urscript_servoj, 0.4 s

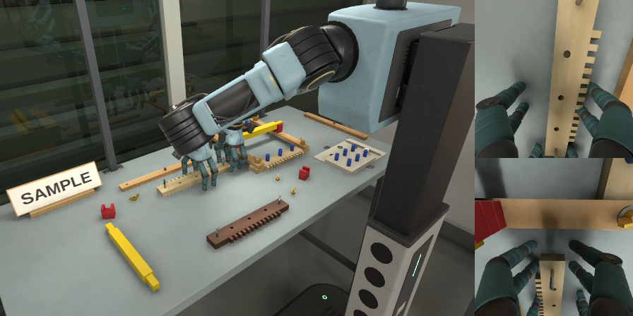R joints 55 -12 -83 47 -123 72 62, 451 120 18, 1 11 -99, -100 3 0, 46, tips 19 -32 131, 19 30 131, -19 31 131, -19 -32 131. L joints 43 48 -70 93 -122 76 45, 446 250 16, 0 2 -100, 100 3 0, 87, tips 19 54 131, 19 -49 132, -19 -48 132, -19 41 131. Torso joints 802. Base. Camera -348 774 641, 65 -56 -50, -65 -76 1
servoj([0.9535, -0.2166, -1.4415, 0.8173, -2.1460, 1.2489, 1.0793]) # right
rq_move(151) # right
set_thumb([0.019, -0.032, 0.131]) # right
set_index([0.019, 0.030, 0.131]) # right
set_middle([-0.019, 0.031, 0.131]) # right
set_ring([-0.019, -0.032, 0.131]) # right
servoj([0.7503, 0.8463, -1.2183, 1.6183, -2.1289, 1.3272, 0.7860]) # left
rq_move(55) # left
set_thumb([0.019, 0.054, 0.131]) # left
set_index([0.019, -0.049, 0.132]) # left
set_middle([-0.019, -0.048, 0.132]) # left
set_ring([-0.019, 0.041, 0.131]) # left
set_torso([0.802])
set_base([0.000, 0.000, 0.0000])

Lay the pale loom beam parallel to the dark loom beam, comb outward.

servoj([0.9533, -0.2158, -1.4414, 0.8187, -2.1459, 1.2497, 1.0797]) # right
rq_move(136) # right
set_thumb([0.019, -0.034, 0.131]) # right
set_index([0.019, 0.034, 0.131]) # right
set_middle([-0.019, 0.034, 0.131]) # right
set_ring([-0.019, -0.034, 0.131]) # right
servoj([0.7641, 0.8624, -1.2291, 1.6075, -2.0995, 1.3044, 0.5944]) # left
rq_move(65) # left
set_thumb([0.019, 0.052, 0.131]) # left
set_index([0.019, -0.047, 0.131]) # left
set_ring([-0.019, 0.044, 0.131]) # left
set_base([0.000, 0.000, -0.0001])
